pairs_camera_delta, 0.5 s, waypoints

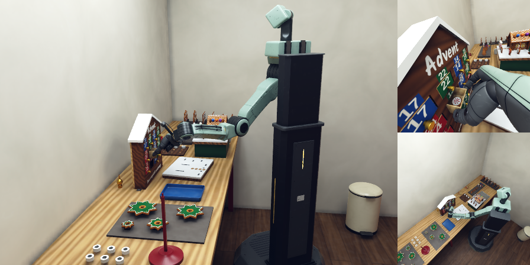R -222 99 1836, -69 67 27, 13 -26 96, 33, tips 20 20 148, 20 91 150, 8 54 75, -13 52 67. Base. Camera 1611, -2 -96 -28

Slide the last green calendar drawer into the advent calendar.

position x=-12 y=-1 z=-1 rotation rx=+0.2 ry=+2.5 rz=+0.2 grip=-16 thumb thumb_x=+2 thumb_y=+19 thumb_z=-3 index index_x=+1 index_y=-18 index_z=-3 middle middle_x=+0 middle_y=+0 middle_z=+0 ring ring_x=+0 ring_y=-1 ring_z=+0 | base forward=+0 left=+0 turn_left=+0.0
